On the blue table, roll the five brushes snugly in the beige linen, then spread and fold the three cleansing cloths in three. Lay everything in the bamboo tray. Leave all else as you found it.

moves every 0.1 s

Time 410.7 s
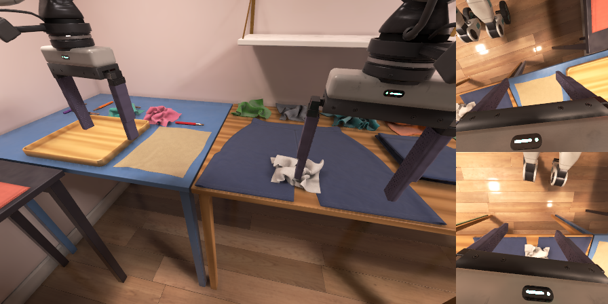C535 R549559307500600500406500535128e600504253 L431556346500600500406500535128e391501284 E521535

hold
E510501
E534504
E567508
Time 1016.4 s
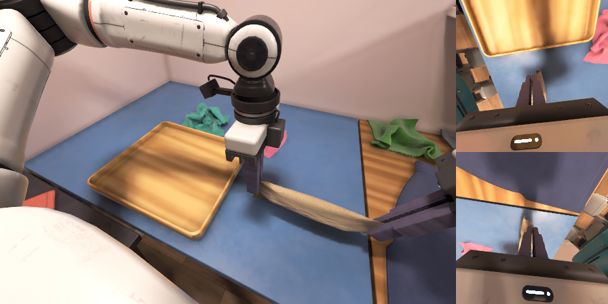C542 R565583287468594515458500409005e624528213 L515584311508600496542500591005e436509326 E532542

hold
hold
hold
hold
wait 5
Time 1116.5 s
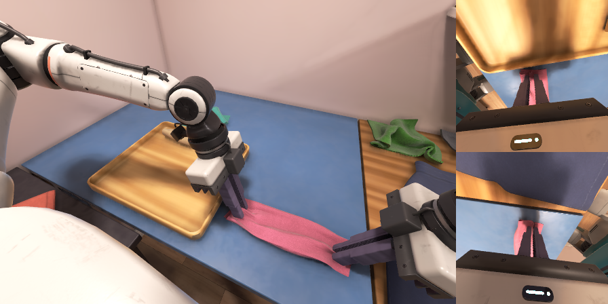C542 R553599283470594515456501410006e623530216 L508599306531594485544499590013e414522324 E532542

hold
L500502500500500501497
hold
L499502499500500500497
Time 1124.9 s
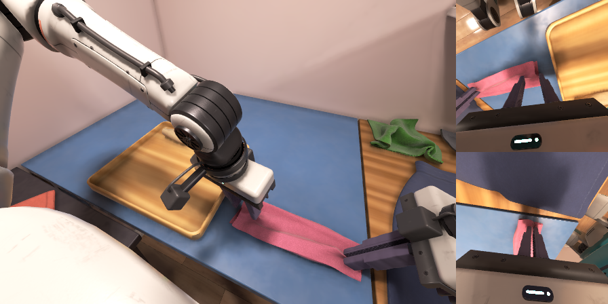C542 R558598281469594515458500409006e624530212 L511594305523596517420509560039e431504322 E532542

L499499500499485501500
L499500500499487501500
L499500500499490500500
L499500500499493500500
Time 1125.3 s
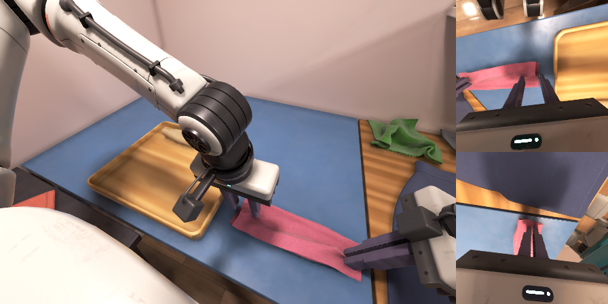C542 R558598281469594515458500409006e624530212 L511594305519596520411509544039e434502322 E532542

L500500500500496500500
L500500500500499500500
hold
hold
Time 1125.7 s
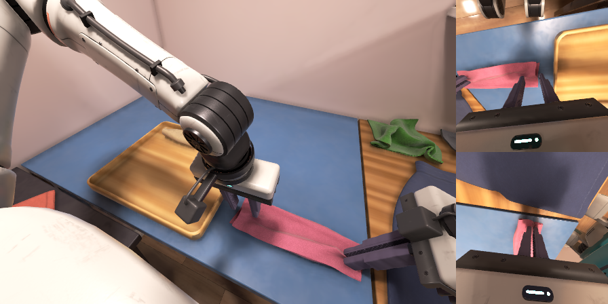C542 R558598281469594515458500409006e624530212 L511594305519596520410509542039e435502322 E532542

L501501500
L501503501
L501505501500500501500
L501506501501500501500
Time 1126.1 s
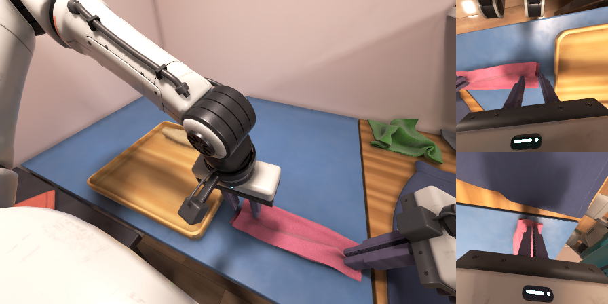C542 R558598281469594515458500409006e624530212 L511595306518596520410508542039e436502323 E532542

L502507501501500501500
L502507500
L502507501500500501500
L501506501
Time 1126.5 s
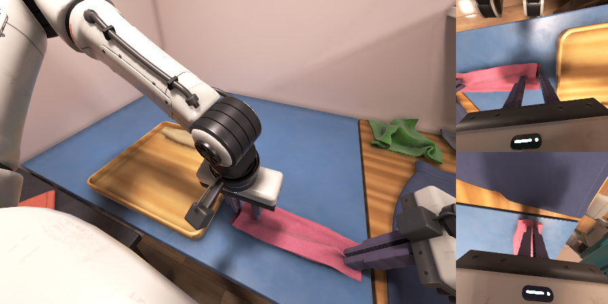C542 R558598281469594515458500409006e624530212 L512598306517596521410507542039e439503324 E532542

L501505501501500501500
L500504500e506497499
hold
hold
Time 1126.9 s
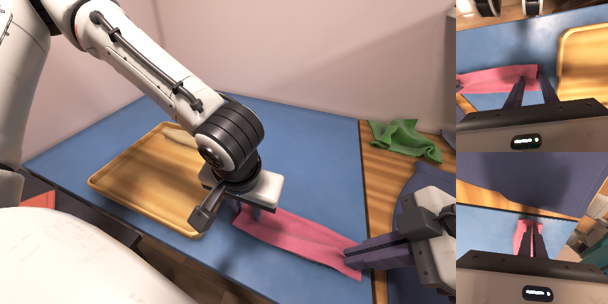C542 R558598281469594515458500409006e624530212 L512599306516596522409505542039e441502323 E532542

L500502500499500500493
hold
hold
L500502500500500500504
